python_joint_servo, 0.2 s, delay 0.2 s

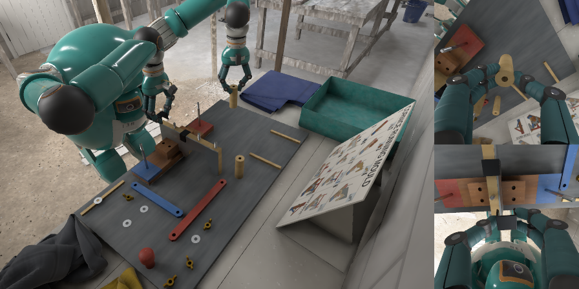R joints 128 46 -66 128 -69 92 21, 306 -19 179, 0 -1 -100, 1 -100 1, 23, tips 0 -20 145, 12 20 147, -12 20 146. L joints 152 83 -107 119 -62 83 106, 427 216 204, 0 -1 -100, 69 72 -1, 16, tips 0 16 145, 12 -17 146, -12 -17 146. Torso joints 375. Base. Camera 871 -473 686, -45 59 -67, 81 59 -2
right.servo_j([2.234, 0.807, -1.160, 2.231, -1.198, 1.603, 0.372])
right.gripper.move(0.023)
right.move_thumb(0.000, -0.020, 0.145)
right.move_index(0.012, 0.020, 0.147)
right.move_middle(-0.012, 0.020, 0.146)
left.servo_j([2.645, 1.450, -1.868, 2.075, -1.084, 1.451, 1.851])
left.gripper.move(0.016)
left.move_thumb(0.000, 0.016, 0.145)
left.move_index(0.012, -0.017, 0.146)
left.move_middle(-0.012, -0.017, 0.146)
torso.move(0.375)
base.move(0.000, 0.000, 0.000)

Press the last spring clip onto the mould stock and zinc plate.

right.servo_j([2.242, 0.713, -1.187, 2.234, -1.233, 1.565, 0.459])
right.gripper.move(0.008)
right.move_thumb(0.000, 0.003, 0.135)
right.move_index(0.012, 0.001, 0.140)
right.move_middle(-0.012, 0.001, 0.139)
left.servo_j([2.645, 1.452, -1.868, 2.076, -1.084, 1.450, 1.850])
left.gripper.move(0.001)
left.move_thumb(0.000, 0.001, 0.138)
left.move_index(0.012, -0.003, 0.140)
left.move_middle(-0.012, -0.004, 0.141)
